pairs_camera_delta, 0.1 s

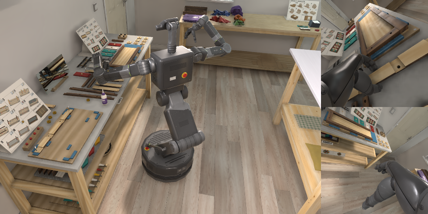R 270 -611 2156, -1 79 62, -72 -43 54, 96, tips 15 -12 123, 21 106 124, 4 106 125, -13 107 122, -28 104 102. L -496 -327 2183, -1 79 62, -16 61 -78, 46, tips 15 -16 124, 23 -77 126, 6 -78 126, -9 -40 66, -21 -39 59. Base. Camera 1119, 1 -79 -62

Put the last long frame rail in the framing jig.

R: position x=+0 y=+0 z=+0 rotation rx=+0.1 ry=+0.1 rz=+0.0 thumb thumb_x=+0 thumb_y=+0 thumb_z=+0 index index_x=+0 index_y=+0 index_z=+0 middle middle_x=+0 middle_y=+0 middle_z=+0 ring ring_x=+0 ring_y=+0 ring_z=+0 little little_x=+0 little_y=+0 little_z=+0 | L: position x=+0 y=+5 z=+4 rotation rx=+0.2 ry=-0.2 rz=+0.1 thumb thumb_x=+0 thumb_y=+0 thumb_z=+0 ring ring_x=+0 ring_y=+0 ring_z=+0 little little_x=+0 little_y=+0 little_z=+0 | base forward=+0 left=+0 turn_left=+0.0
